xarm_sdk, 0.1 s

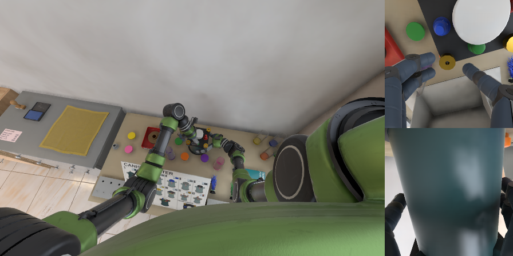R 449 -146 80, 33 93 -17, -94 34 1, 121, tips 0 -66 145, 12 72 146, -12 72 146. L 421 -79 185, 0 0 -100, -76 -66 0, 36, tips 0 27 145, 12 -26 146, -12 -26 146. Base. Head -14 63. Camera 94 -17 984, 44 -11 -89, -25 -97 0
right.set_servo_cartesian([448.5, -145.6, 79.7, 175.8, 79.9, -113.8])
right.set_gripper_position(814)
right.move_thumb(0.0, -65.8, 145.5)
right.move_index(11.5, 71.9, 145.6)
right.move_middle(-11.5, 72.2, 145.8)
left.set_servo_cartesian([421.0, -79.3, 185.0, 179.9, -0.2, -49.1])
left.set_gripper_position(245)
left.move_thumb(0.0, 27.4, 145.2)
left.move_index(11.5, -26.4, 146.3)
left.move_middle(-11.5, -25.7, 146.4)
base.move(0.0, 0.0, 0.0)
head.move(-14.4, 62.9)

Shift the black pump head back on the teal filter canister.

right.set_servo_cartesian([446.0, -153.6, 81.4, 175.8, 79.9, -113.7])
right.set_gripper_position(850)
right.move_thumb(0.0, -75.1, 145.4)
right.move_index(11.5, 75.3, 146.1)
right.move_middle(-11.5, 74.3, 146.8)
left.set_servo_cartesian([426.4, -93.6, 218.7, 179.9, -0.1, -43.5])
left.set_gripper_position(559)
left.move_thumb(0.0, 53.6, 145.2)
left.move_index(11.5, -53.2, 146.3)
left.move_middle(-11.5, -52.4, 146.4)
base.move(-0.1, 0.0, 0.0)
head.move(-14.3, 62.9)
